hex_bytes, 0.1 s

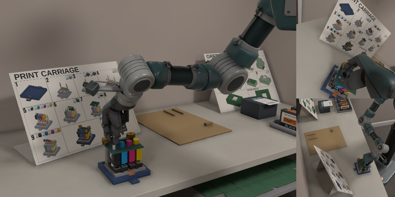R -91 328 789, 0 100 0, -49 0 87, 7, tips 15 36 124, 24 59 125, 6 57 125, -10 43 55, -22 42 51. Base. Camera 445, 0 26 97, 100 -1 0

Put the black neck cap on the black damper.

804802801800800800FFF8097F480480080080080E80980E800800800800800800800800800
